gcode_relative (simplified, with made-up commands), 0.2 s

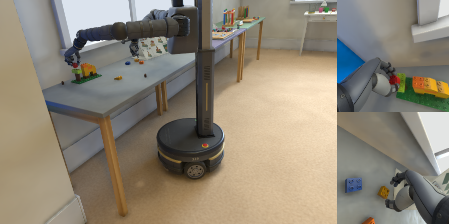R 379 -401 811, -24 -12 -96, 46 -89 -1, 46, tips 15 16 124, 23 77 126, 6 77 125, -10 40 66, -21 40 59. L 743 38 889, 3 -26 -96, -99 11 -6, 23, tips 15 -27 124, 24 -63 125, 5 -67 125, -10 -42 56, -22 -42 51. Base. Camera 218 1630 1266, -3 -90 -44, -100 7 -6

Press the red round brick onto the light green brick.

T2 G91 G1 X4.4 Y-5.1 Z-6.0 A-0.1 B0.0 C-0.3 S7.8
